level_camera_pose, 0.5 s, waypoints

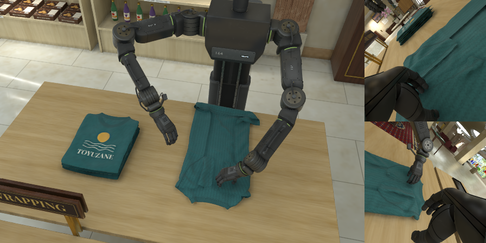R -43 1063 957, 0 100 0, 71 0 -70, 41, tips 13 12 104, 18 66 105, 3 66 105, -11 67 103, -23 69 92. L 212 1232 850, 0 100 0, 99 0 -14, 41, tips 13 -12 104, 17 -66 105, 4 -66 105, -10 -67 103, -23 -69 92. Base. Camera 2055, 1 71 70, 100 -1 0
R489766489500600500571500430041t500500500i500500500m500500500r500500500l500500500 L553808462500600500599500486041t500500500i500500500m500500500r500500500l500500500 B500500500

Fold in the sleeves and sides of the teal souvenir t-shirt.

R489766489500600500571500430040t500499500i500499500 L553809463500600499599500487041
